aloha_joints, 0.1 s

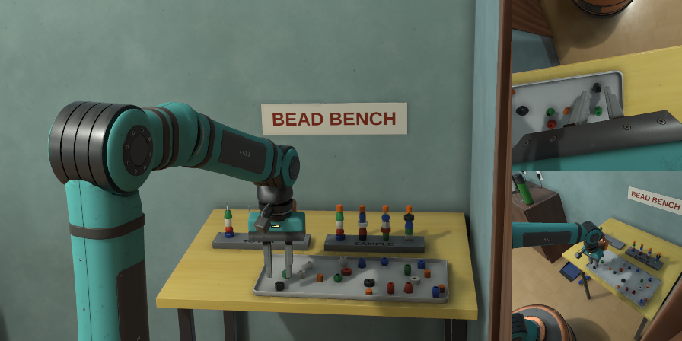R joints 34 -2 116 0 66 -20, 514 -310 46, 0 0 -100, 24 97 0, 28. Camera -1025 -99 757, 95 -11 -30, -13 -99 -5
[0.601, -0.028, 2.023, 0.001, 1.147, -0.356, 0.26]

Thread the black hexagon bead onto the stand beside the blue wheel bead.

[0.601, -0.031, 2.026, 0.004, 1.140, -0.393, 0.26]
